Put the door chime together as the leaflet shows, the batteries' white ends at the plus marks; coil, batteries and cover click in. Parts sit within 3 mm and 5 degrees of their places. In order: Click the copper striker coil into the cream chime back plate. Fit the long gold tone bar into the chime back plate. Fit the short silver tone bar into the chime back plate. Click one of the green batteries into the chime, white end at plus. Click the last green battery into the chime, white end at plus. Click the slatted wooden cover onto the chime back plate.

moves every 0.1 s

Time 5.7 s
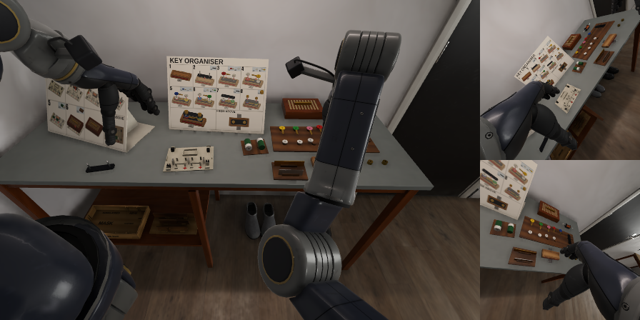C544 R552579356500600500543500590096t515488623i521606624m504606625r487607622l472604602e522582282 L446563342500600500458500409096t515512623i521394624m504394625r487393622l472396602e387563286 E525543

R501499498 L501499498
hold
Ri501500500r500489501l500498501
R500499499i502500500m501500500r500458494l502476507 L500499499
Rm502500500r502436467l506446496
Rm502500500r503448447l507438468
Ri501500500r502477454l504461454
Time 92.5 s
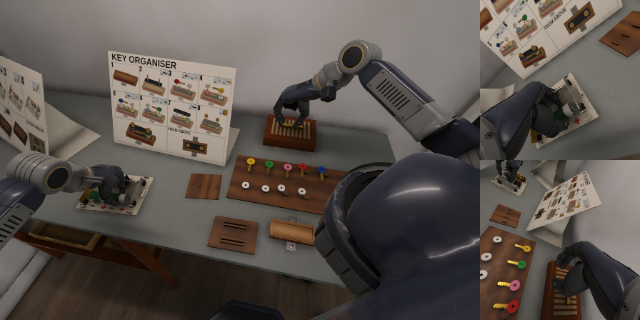C550 R536605375499600500415500553025t515527624i523568625m506567625r490540566l478539560e603571302 L414635329495599487491487401015t515474624i516434625m506455562r490457556l478458551e385586237 E466550

R507507514501525500500e502495497 L500487498i500497500
R506507513500524500500e501494500 L499472497t500502500i500499500m500500501
R506507514500524500500e499493504 L493462494m500501505r500503503l500501501
R506507514501525500500e498494505 L485460489i499499500m500501506r500502506l501502505
R506507514501525500500e497493507 L474467481m500500506r500501505l501503505
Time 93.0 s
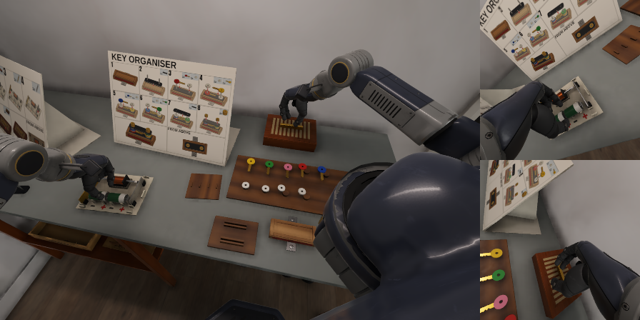C550 R540610384499600500449500586026t515526624i523568625m506567625r490540566l478539560e604568302 L410620327494599487491487401018t515477624i516432625m506456566r490460559l478459552e382579236 E466550

R506507514500524500500 L464477475t500500501m500500506r500500503l501502506
R506507514500524500500 L459484472m500500502r500500502l500500503
R506507514500525499500 L458488471t500499500m500500502r500500502l500500503e492497469
R506507514501525499500 L458490471m500500502r500500502e494497470
R506507514501524500500 L457490471r500500502e496497472
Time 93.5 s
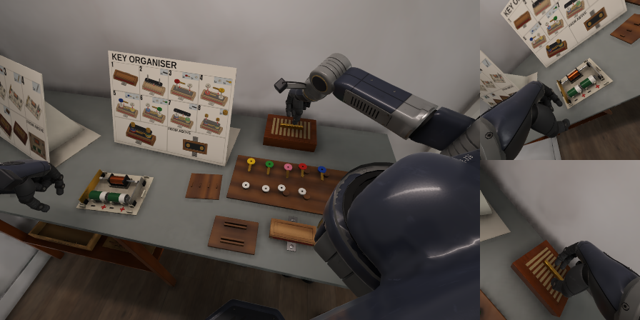C550 R544615393500600500494500600026t515526624i523568625m506567625r490540566l478539560e600566309 L389611312495599487491487401018t515476624i515430625m506456571r490459563l478461559e377576219 E466550

R505506512500521500500 L458489471m500500502r500500502l501500501e497496474
R504505509500517500500 L458489471m500500502r500500502e498496477
R503502505501510500500 L459490472e499496481
L462491474e500497484
R500499499 L470492478e500497489
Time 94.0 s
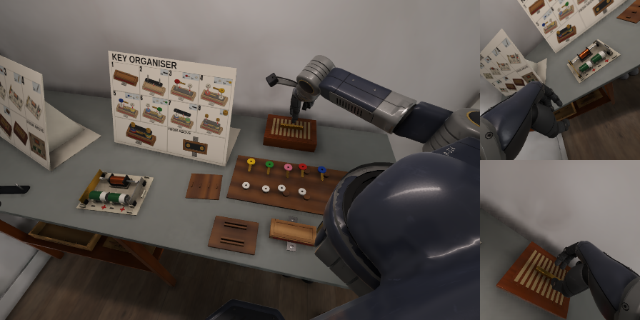C550 R546617397500600501520499598026t515526624i523568625m506567625r490540566l478539560e597566314 L366605297495599487491487401018t515476624i515430625m507456574r490460566l479461559e377575206 E466550

L479494484e500497492
L489497492
hold
hold
hold
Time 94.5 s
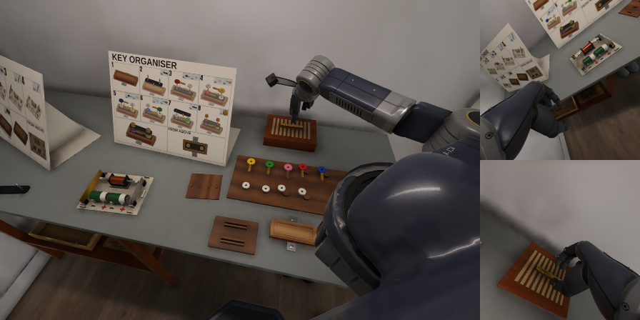C550 R546617397500600501520499598026t515526624i523568625m506567625r490540566l478539560e597566314 L360604293495599487491486401018t515476624i515430625m507456574r490460566l479461559e376574204 E466550

hold
hold
hold
L501500500
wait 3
R501507500499500500500
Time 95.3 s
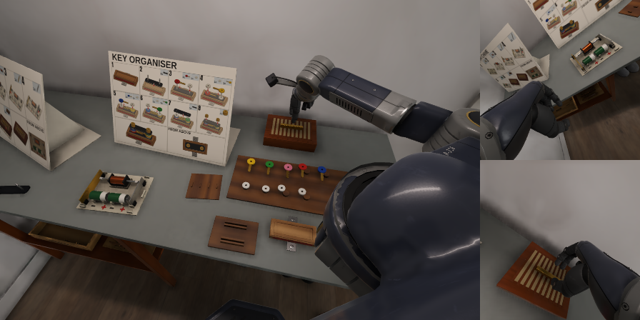C550 R546617397500600501520499598026t515526624i523568625m506567625r490540566l478539560e597566314 L360604293495599487491486401018t515476624i515430625m507456574r490460566l479461559e376574204 E466550

R501515501
R501519501
R501519500e498508501
R500516499e498506501
R500511499e498506501
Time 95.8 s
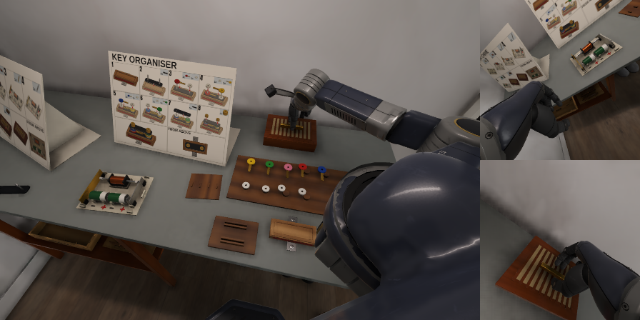C550 R546627398500600500520500598026t515526624i523568625m506567625r490540566l478539560e596571314 L360604293495599487491486401018t515476624i515430625m507456574r490460566l479461559e376574204 E466550

R500505499e498502502
Re499501501
Ri500501500
Rt501504500i500499500m500498500r500500499l501500499
Rt501509499i500497500m500496499r500500497l501500497
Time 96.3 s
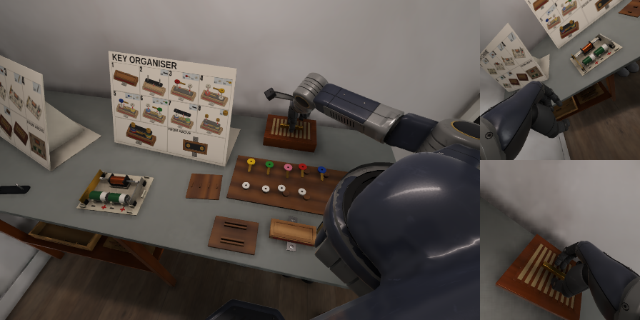C550 R546628398500600500520500598025t515527624i523568625m506567625r490540566l479539560e596571314 L360604293495599487491486401018t515476624i515430625m507456574r490460566l479461559e376574204 E466550

Rt501511498i500495499m500495499
R501500500t500497501i500501501m500502501r500500501l500500501
Rm500504501l500500502
R501499499t499491502i500503501
R501500499t500494501i501503500l500500501
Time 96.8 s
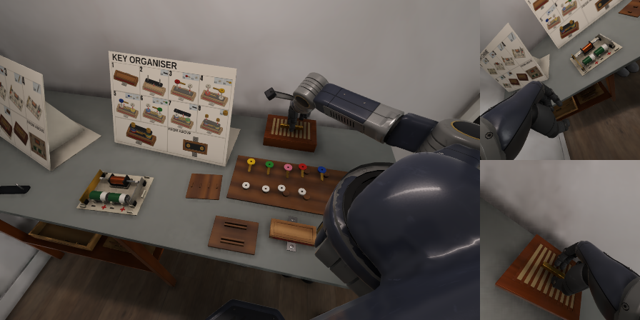C550 R546628398500600500520500598023t515528624i523566626m506567625r490540566l479539559e596571314 L360604293495599487491486401018t515476624i515430625m507456574r490460566l479461559e376574204 E466550

Rt500496500
Rt500496500i500501500
Rt500505500i500495500m500495500
Rt500504500
Rt500505500i500494500m500495500
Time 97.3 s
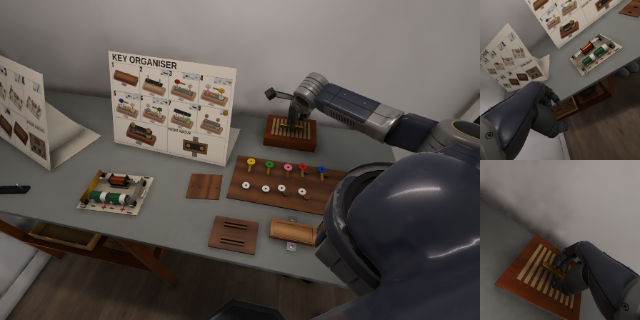C550 R546628398500600500520500598022t515528625i524565625m506564625r490540566l478539560e596571314 L360604293495599487491486401018t515476624i515430625m507456574r490460566l479461559e376574204 E466550

Rt500506500i500495500m500495500
Ri500495500m500495500
Rt500506500i500494500m500495500
Rt500508499i500494500m500495500
Rt500508499i500494500m500499500
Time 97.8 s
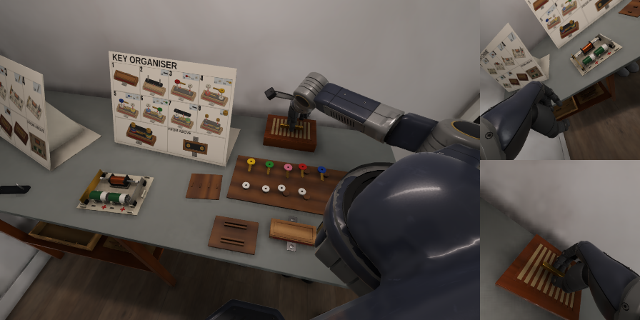C550 R546628398500600500520500598010t515532625i524558626m506558626r490540566l478539560e596571314 L360604293495599487491486401018t515476624i515430625m507456574r490460566l479461559e377574204 E466550

Rt500508499i499500499
Rt500505499i499497499m500497499
Rt501512496i498493497m499493497r500501498l501500498
Rt502518493i498488496m499490495r500500497
Rt502521492i498488496m499489495l501500497
Ri498488496r500500497l501500497
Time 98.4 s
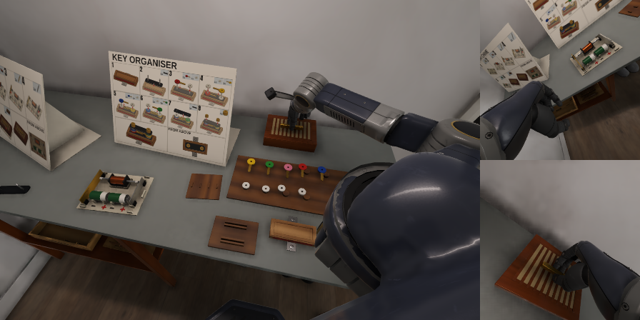C550 R546628398500600500520500598005t515536625i524555626m506556625r490540563l479539557e596571314 L360604293495599487491486401018t515476624i515430625m507456574r490460566l479461559e376574204 E466550

Rr500500497
Rr500500497l501500498
Rt502521492r500500497l500500498
hold
Rr500501497l500500498
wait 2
Rr499501499l500501499
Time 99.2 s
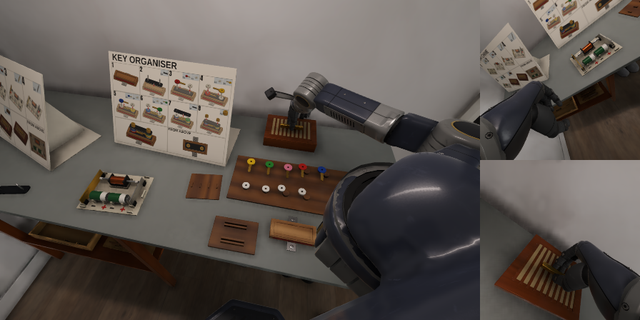C550 R546628398500600500520500598004t515536625i525555626m506555625r490541558l479539553e596571314 L360604293495599487491486401018t515476624i515430625m507456574r490460566l479461559e376574204 E466550

Re498509500
Re495525498
Rr500501499l500501499e492536496
Re488539496
Re485538497
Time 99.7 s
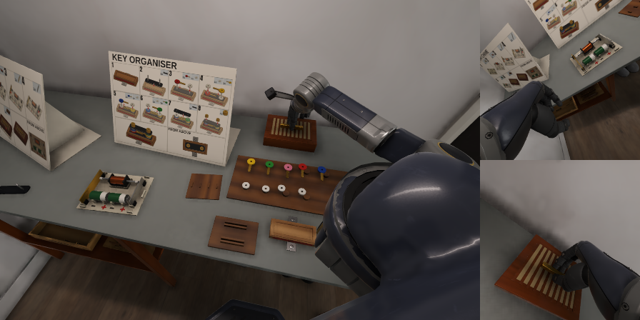C550 R546628398500600500520500598004t515536625i525555626m506555625r490542556l478541551e593585312 L360604293495599487491486401018t515476624i515430625m507456574r490460566l479461559e376574204 E466550

Re482537497
Re480535497
Re478532498
Re476529499
Re474527499
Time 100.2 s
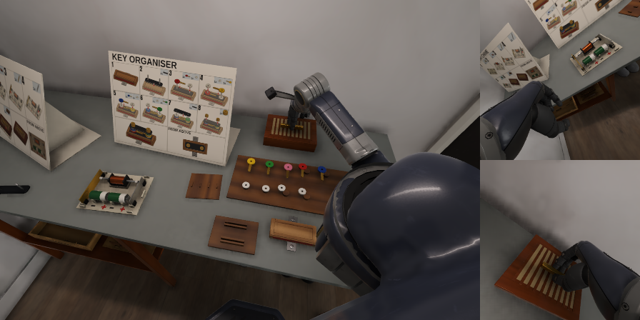C550 R546628398500600500520500598004t515536625i525555626m506555625r490542556l478541551e582603310 L360604293495599487491486401018t515476624i515430625m507456574r490460566l479461559e376574204 E466550

Re473525499
R500500499e473522500
Re472519500
Re472517500
Re472514501
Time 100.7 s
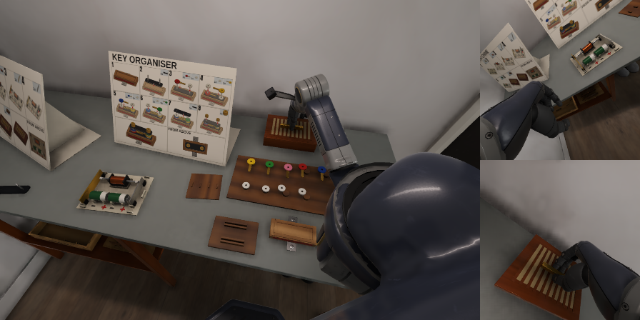C550 R546628398500600500520500598004t515536625i525555626m506555625r490542556l478541551e568615309 L360604293495599487491486401018t515476624i515430625m507456574r490460566l479461559e376574204 E466550

Re473512501
Re473510501
Re473509502
Re474507502
Re474505502
